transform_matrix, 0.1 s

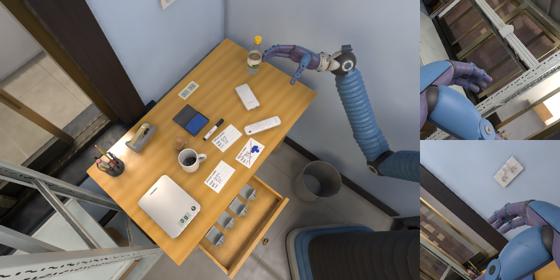R 456 -692 1132, 85 52 8, 52 -85 3, 116, tips 15 -24 140, 23 108 142, 6 108 142, -11 108 137. L 722 56 1137, 36 -92 17, -93 -36 4, 116, tips 15 27 139, 23 -111 142, 6 -111 142, -11 -111 137. Camera 698 -186 1788, 1 -38 -92, -100 8 -4
right matrix: -0.087 0.519 0.850 0.456 -0.012 -0.854 0.520 -0.692 0.996 0.035 0.080 1.132; gripper: 0.116; thumb: 0.015 -0.024 0.140; index: 0.023 0.108 0.142; middle: 0.006 0.108 0.142; ring: -0.011 0.108 0.137
left matrix: -0.027 -0.932 0.363 0.722 0.173 -0.362 -0.916 0.056 0.985 0.038 0.171 1.137; gripper: 0.116; thumb: 0.015 0.027 0.139; index: 0.023 -0.111 0.142; middle: 0.006 -0.111 0.142; ring: -0.011 -0.111 0.137

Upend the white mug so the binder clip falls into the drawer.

right matrix: -0.022 0.509 0.861 0.489 0.113 -0.854 0.508 -0.666 0.993 0.109 -0.039 1.112; gripper: 0.110; thumb: 0.015 -0.023 0.140; index: 0.023 0.107 0.142; middle: 0.006 0.107 0.142; ring: -0.011 0.107 0.137
left matrix: -0.028 -0.932 0.362 0.722 0.174 -0.361 -0.916 0.055 0.984 0.037 0.172 1.136
